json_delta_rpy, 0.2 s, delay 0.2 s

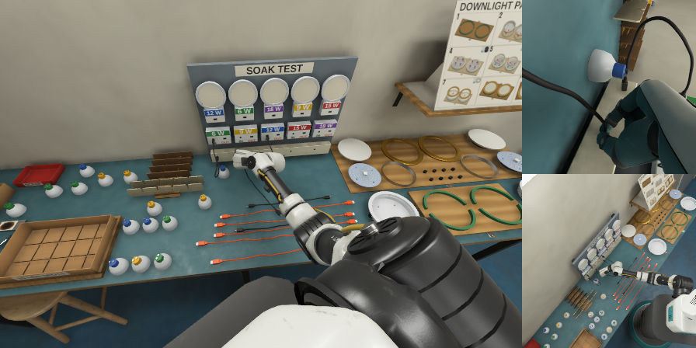R 620 -361 52, 71 -41 -57, 49 87 -1, 0, tips 17 41 122, 18 53 124, 6 45 63, -10 41 57, -22 41 51. Base. Head -36 50. Camera 48 -45 718, 52 -38 -76, -59 -81 0

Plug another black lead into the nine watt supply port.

{"arm": {"position": {"x": -5.6, "y": 4.2, "z": -0.9}, "rotation": {"roll": 0.4, "pitch": 0.4, "yaw": 0.1}, "thumb": {"thumb_x": -1.9, "thumb_y": -16.0, "thumb_z": 7.9}, "index": {"index_x": -2.5, "index_y": 15.3, "index_z": 8.7}, "middle": {"middle_x": 0.0, "middle_y": -1.0, "middle_z": 5.1}, "ring": {"ring_x": 0.5, "ring_y": -1.5, "ring_z": 1.3}, "little": {"little_x": 0.6, "little_y": -2.0, "little_z": 4.2}}}
